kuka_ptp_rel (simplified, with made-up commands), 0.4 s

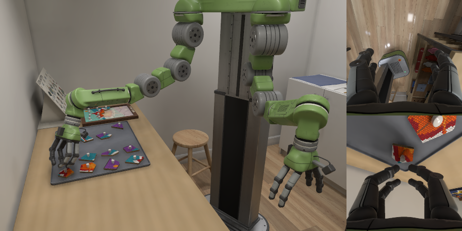R joints 10 22 39 34 37 -81 -95, 729 -259 63, 48 14 -86, -27 96 0, 18, tips 18 -17 147, 18 17 147, -18 17 147, -18 -17 146. L joints 47 -29 80 61 122 145 -125, 336 465 97, 0 0 -100, 93 -36 0, 126, tips 18 74 147, 18 -74 147, -18 -74 147, -18 74 147. Torso joints 709. Base. Camera 1050 674 601, -66 -66 -37, -71 71 -1

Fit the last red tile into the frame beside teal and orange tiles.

R: PTP_REL {A1 0.26, A2 1.05, A3 -2.92, A4 -0.87, A5 -0.76, A6 3.25, A7 -2.17}
R: GRIP(17.6)
